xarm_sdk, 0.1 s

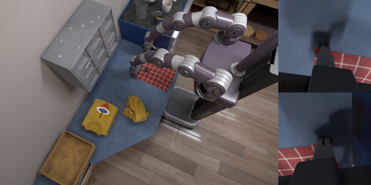R 545 -121 773, 1 0 -100, 0 -100 0, 2. L 550 112 773, 0 0 -100, 0 -100 0, 0. Base. Camera 290 619 1957, 14 -30 -94, -91 -41 0
right.set_servo_cartesian([544.7, -121.1, 773.4, 180.0, -0.4, -0.3])
right.set_gripper_position(17)
left.set_servo_cartesian([549.7, 112.5, 773.3, -179.9, 0.2, 0.1])
left.set_gripper_position(0)
base.move(0.0, 0.0, 0.0)

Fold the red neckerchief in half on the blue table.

right.set_servo_cartesian([544.8, -118.8, 772.3, 180.0, -0.4, -0.4])
right.set_gripper_position(3)
left.set_servo_cartesian([549.7, 109.2, 772.2, -179.9, 0.2, 0.1])
left.set_gripper_position(9)
base.move(-0.1, -0.1, 0.0)
